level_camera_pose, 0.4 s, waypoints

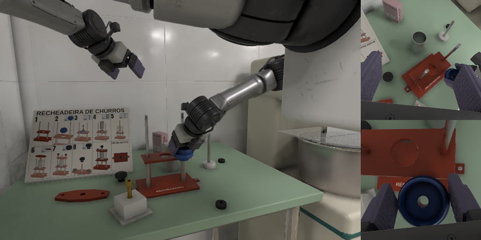R 3 198 675, -34 73 59, 87 0 50, 67. L -170 -52 682, 37 56 74, 89 0 -45, 94. Base. Camera 1174, 0 15 99, 100 1 0
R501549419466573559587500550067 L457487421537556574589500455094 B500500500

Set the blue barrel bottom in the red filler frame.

R487549431462573557583500556059
